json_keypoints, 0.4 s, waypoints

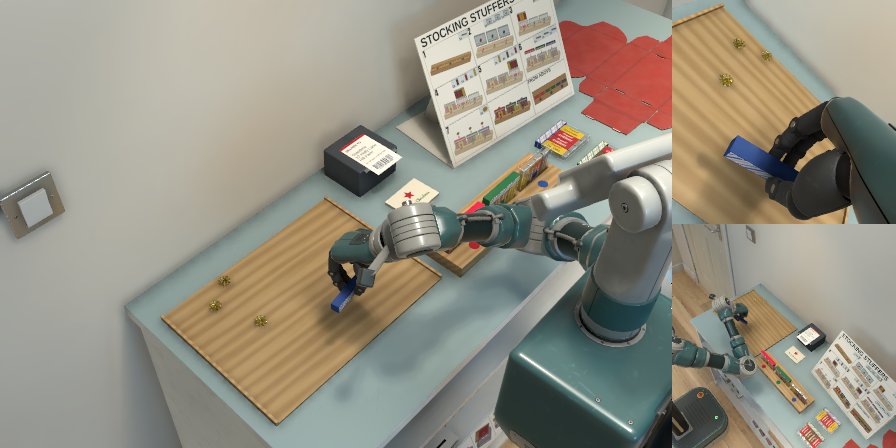R 478 -15 118, 1 0 -100, 99 14 1, 11, tips 15 33 124, 24 59 125, 6 60 125, -10 41 57, -22 41 52. Base. Camera -89 588 1149, 48 -49 -73, -72 -69 -2
{"arm": {"points": [476.4, -14.7, 237.7, 462.2, -17.2, 117.6, 492.9, -12.9, 117.9], "thumb": [14.9, 33.3, 124.0], "index": [24.0, 58.9, 125.2], "middle": [6.1, 59.6, 124.7], "ring": [-9.6, 41.0, 56.9], "little": [-21.5, 40.9, 51.6]}, "base": [0.0, 0.0, 0.000]}

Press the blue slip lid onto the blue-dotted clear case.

{"arm": {"points": [470.0, -140.2, 242.3, 460.7, -141.5, 122.3, 480.5, -138.8, 122.4], "thumb": [18.1, 59.3, 113.3], "index": [21.3, 45.2, 119.5], "middle": [5.4, 48.8, 119.4], "ring": [-10.5, 42.2, 55.8], "little": [-21.6, 42.0, 50.5]}, "base": [-0.7, 0.9, 0.000]}
